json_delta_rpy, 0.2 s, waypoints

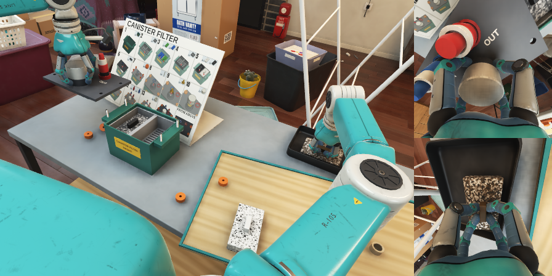R 691 -424 49, 32 -7 -94, -53 81 -24, 16, tips 0 -15 122, 15 0 121, 0 15 121, -15 0 122. L 520 268 196, -1 1 -100, -17 -99 -1, 51, tips 0 31 122, 34 0 123, 0 -34 122, -31 0 122. Base. Camera -12 -280 566, 74 23 -63, 35 -94 6

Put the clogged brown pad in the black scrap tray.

{"right": {"position": {"x": -0.2, "y": -0.3, "z": -0.1}, "grip": 0.15, "thumb": {"thumb_x": 0.0, "thumb_y": -2.0, "thumb_z": 0.0}, "index": {"index_x": 2.0, "index_y": 0.0, "index_z": 0.0}, "middle": {"middle_x": 0.0, "middle_y": 2.0, "middle_z": 0.0}, "ring": {"ring_x": -2.0, "ring_y": 0.0, "ring_z": 0.0}}, "left": {"position": {"x": -0.2, "y": -0.1, "z": 1.8}, "rotation": {"roll": 0.0, "pitch": -0.2, "yaw": 0.0}, "grip": 0.29, "thumb": {"thumb_x": 1.0, "thumb_y": -30.1, "thumb_z": -15.0}, "index": {"index_x": -49.0, "index_y": -3.0, "index_z": -37.0}, "middle": {"middle_x": 6.0, "middle_y": 48.0, "middle_z": -35.0}, "ring": {"ring_x": 40.0, "ring_y": -4.0, "ring_z": -23.0}}, "base": {"forward": 0.1, "left": 0.0, "turn_left": 0.0}}
